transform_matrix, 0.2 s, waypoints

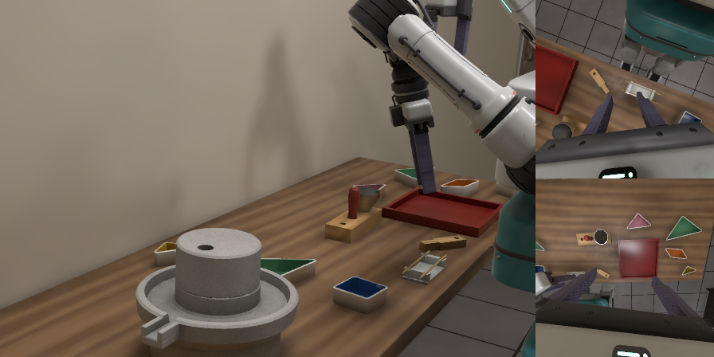R 381 -318 351, 1 0 -100, -20 -98 0, 128. L 308 -59 165, -24 -11 -97, -48 88 2, 55. Base. Camera -129 1367 553, 47 -84 -26, -87 -50 5
right matrix: 0.980 -0.199 0.005 0.381 -0.199 -0.980 0.002 -0.318 0.005 -0.003 -1.000 0.351; gripper: 0.128
left matrix: -0.846 -0.478 -0.236 0.308 -0.466 0.878 -0.109 -0.059 0.259 0.018 -0.966 0.165; gripper: 0.055
base: 0.000 0.000 0.000

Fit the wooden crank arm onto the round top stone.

right matrix: 0.980 -0.199 0.005 0.381 -0.199 -0.980 0.003 -0.318 0.005 -0.004 -1.000 0.351
left matrix: -0.709 -0.677 -0.199 0.299 -0.652 0.736 -0.182 -0.114 0.270 0.001 -0.963 0.138
